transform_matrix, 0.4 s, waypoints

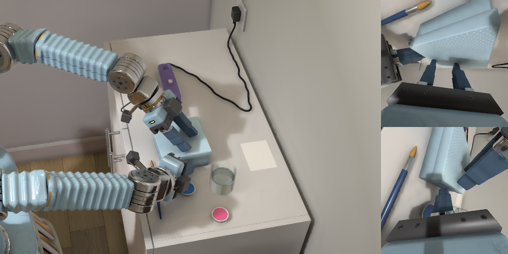R 585 -265 32, 70 49 -53, 43 30 85, 0. L 606 -213 74, 51 -46 -73, 67 75 0, 41. Camera 205 -1051 1107, 30 62 -73, 92 -39 5
right matrix: -0.573 0.432 0.697 0.585 0.820 0.304 0.485 -0.265 -0.002 0.849 -0.528 0.032; gripper: 0.000
left matrix: -0.545 0.667 0.509 0.606 0.486 0.745 -0.457 -0.213 -0.684 -0.002 -0.730 0.074; gripper: 0.041

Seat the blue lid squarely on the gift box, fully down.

right matrix: -0.573 0.433 0.696 0.575 0.820 0.304 0.486 -0.284 -0.002 0.849 -0.529 0.041; gripper: 0.004
left matrix: -0.554 0.670 0.494 0.608 0.497 0.742 -0.450 -0.207 -0.669 -0.004 -0.744 0.087
